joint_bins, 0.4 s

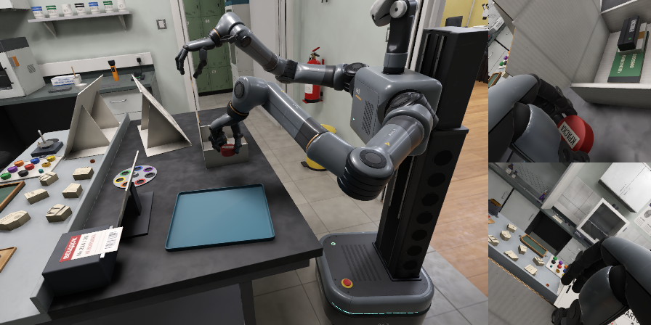R joints 82 45 -40 86 52 -72 36, 734 -83 320, 39 11 -91, 87 26 41, 31, tips 17 23 124, 26 70 125, 6 71 125, -15 71 121. L joints 57 63 -37 115 71 -77 29, 599 142 118, 0 0 -100, -87 49 0, 43, tips 17 -16 124, 26 -76 125, 6 -76 125, -13 -42 57. Torso joints 512. Base. Camera 498 936 500, 6 -87 -48, -100 -2 -8

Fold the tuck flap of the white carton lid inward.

128 127 128 127 129 129 125 83 128 128 128 128 128 128 128 128 128 128 128 128 158 79 105 94 123 130 109 76 128 128 128 128 128 128 128 128 128 128 128 128 128 128 128 128
